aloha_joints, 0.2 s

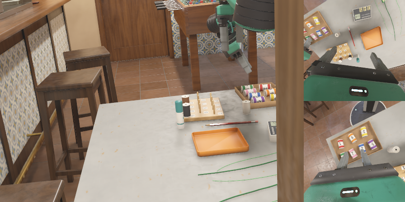R joints 88 12 -97 73 -72 104 -136, 570 -36 121, -44 -19 -88, -33 94 -4, 39. L joints 103 54 -88 114 102 -98 62, 513 248 282, 0 0 -100, 0 100 0, 110. Torso joints 616. Camera 21 1477 551, 52 -79 -31, -85 -52 -11
[1.799, 0.935, -1.532, 1.993, 1.786, -1.714, 1.078, 1.00, 1.532, 0.205, -1.696, 1.280, -1.261, 1.816, -2.368, 0.36, 0.616]

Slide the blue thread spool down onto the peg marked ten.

[1.804, 0.933, -1.529, 1.991, 1.791, -1.719, 1.079, 1.00, 1.516, 0.108, -1.796, 1.185, -1.167, 1.850, -2.481, 0.36, 0.613]
